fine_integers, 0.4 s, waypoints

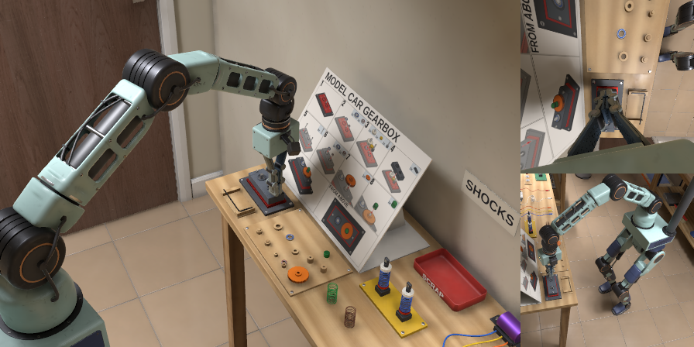R 655 74 53, -1 0 -100, -100 -5 1, 0. Base. Camera -190 -873 1104, 50 60 -62, 76 -65 -1
65472,7408,5304,22700,-21648,-48,0,0,0,0

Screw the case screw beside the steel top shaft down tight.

65391,7416,4595,18859,-25086,-17,0,-14,-10,0
